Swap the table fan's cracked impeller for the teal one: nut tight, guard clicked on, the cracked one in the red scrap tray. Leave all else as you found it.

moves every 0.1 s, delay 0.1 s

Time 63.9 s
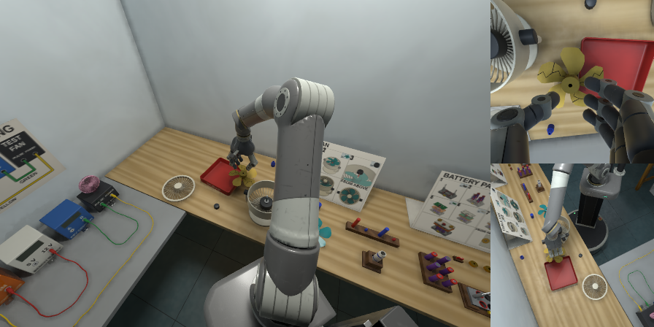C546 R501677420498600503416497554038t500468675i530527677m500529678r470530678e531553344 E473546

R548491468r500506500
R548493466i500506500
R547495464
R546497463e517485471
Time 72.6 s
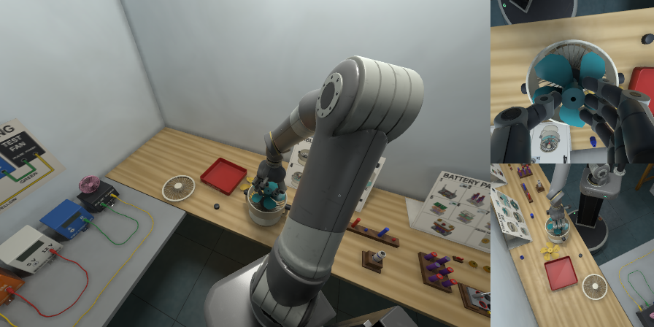C546 R528676380498600502416498554035t500471676i530524678m500530679r470524677e542534314 E473546

R499510500
R500508499
hold
R500501500
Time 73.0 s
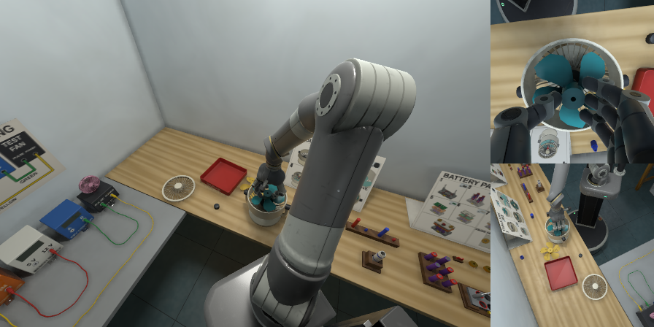C546 R528680381498600501416498554035t500471676i530524678m500530679r470524677e543536317 E473546

hold
hold
R500505500
R500511500
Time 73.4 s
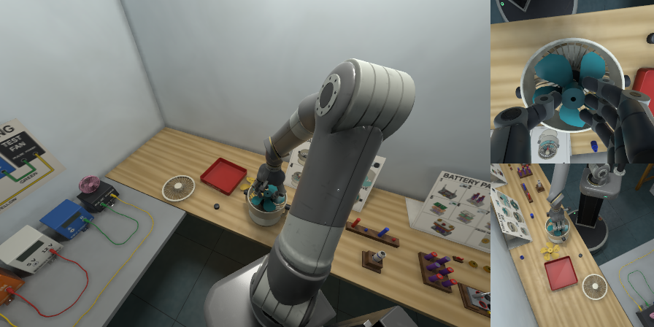C546 R528681381498600502416498554035t500471676i530524678m500530679r470524677e543536317 E473546

R500515500
R500515500
R500512500
R500509499t500502500m500496499
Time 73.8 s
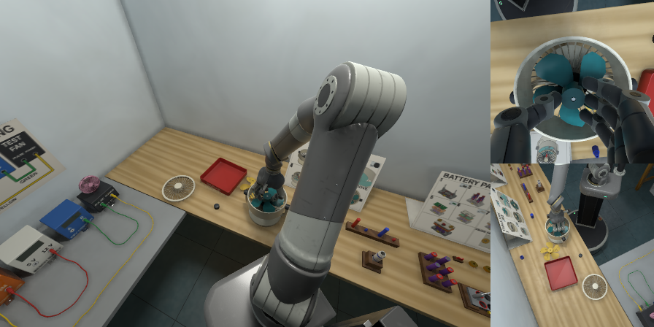C546 R528687381498600501416498554035t500471676i530524678m500530679r470524677e544539323 E473546

R500505499t500501500m500499500
R500501500t500499500i500501500m500501500r500501500
R500501500t500498500i500503500m500503500r500503500
Rt500496500i500504500m500504500r500504500
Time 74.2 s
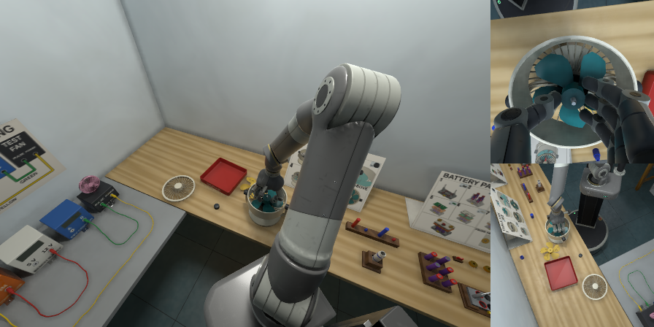C546 R528689381498600502416497554037t500470676i530524678m500531679r470524677e544540324 E473546

Rt500495500i500505500m500505500r500505500
Rt500491500i500511500m500509500r500510500
hold
Rm500504499
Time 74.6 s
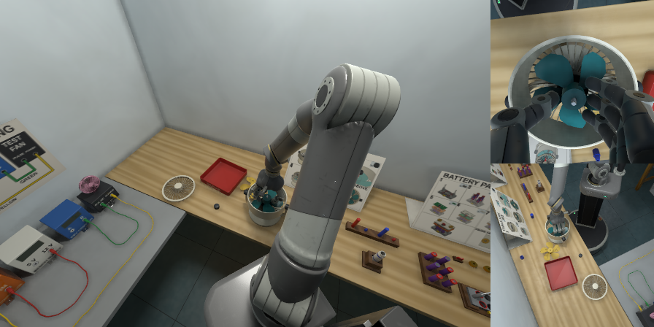C546 R528689381498600502416497554050t500464676i530533678m500538679r470532677e544540324 E473546

Rt500498500m500500499r500503501
Rm500499500
hold
hold
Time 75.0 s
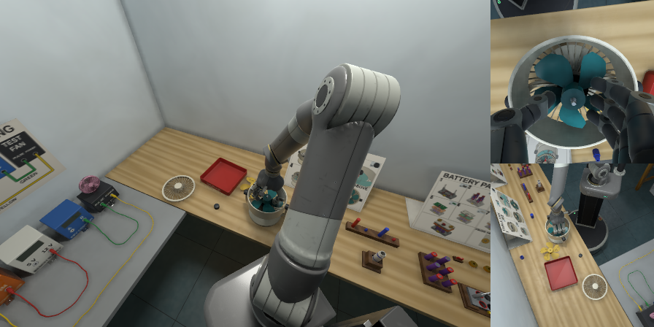C546 R528689381498600502416497554055t500461676i530537678m500539678r470537678e544540324 E473546

R500493500
R500485500
R500474500m500498500
R499467502499504500500
